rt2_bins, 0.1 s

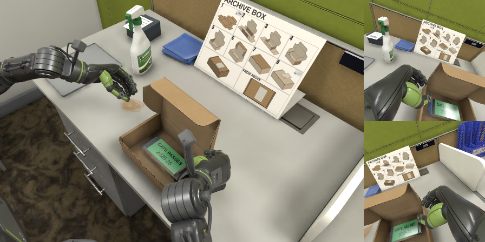R 501 -168 196, 27 72 -64, 88 -46 -15, 22, tips 15 29 124, 21 66 125, 4 67 125, -12 68 121, -27 71 109. L 503 125 197, 26 -72 -64, -89 -43 13, 25, tips 15 -27 124, 21 -66 125, 4 -69 125, -13 -68 122, -28 -70 109. Base. Camera 199 -419 781, 45 47 -76, 73 -68 1

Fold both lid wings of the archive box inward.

0 136 121 126 133 128 140 190 128 128 128 128 128 128 128 128 128 128 128 128 128 128 128 136 134 126 124 127 115 198 127 137 130 128 122 129 128 127 128 128 128 128 128 128 128 128 128 128
